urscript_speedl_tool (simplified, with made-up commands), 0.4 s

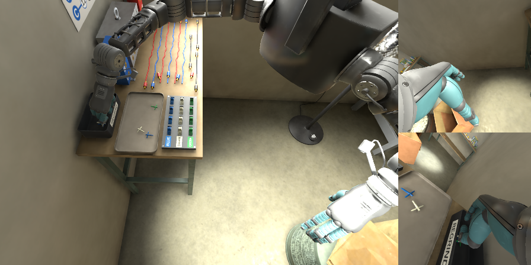R -317 625 419, -24 97 1, -17 -3 -98, 6, tips 18 32 106, 18 62 108, 6 43 74, -10 40 66. L 340 513 66, 0 100 0, 79 0 62, 96, tips 15 12 123, 21 -106 124, 4 -106 125, -13 -107 122. Camera 700, 5 87 50, 100 -5 0

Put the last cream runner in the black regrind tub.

right: speedl(in_tool([0.147, -0.018, 0.033, 0.08, 0.35, 0.45]), a=5)
right: rq_move(239)
right: set_thumb([0.000, 0.000, 0.000])
right: set_index([0.000, 0.000, 0.000])
right: set_middle([0.000, 0.000, 0.000])
right: set_ring([0.000, 0.000, 0.000])
left: speedl(in_tool([0.000, 0.000, 0.000, 0.00, 0.00, 0.00]), a=5)
left: rq_move(0)
left: set_thumb([0.000, 0.000, 0.000])
left: set_index([0.000, 0.000, 0.000])
left: set_middle([0.000, 0.000, 0.000])
left: set_ring([0.000, 0.000, 0.000])
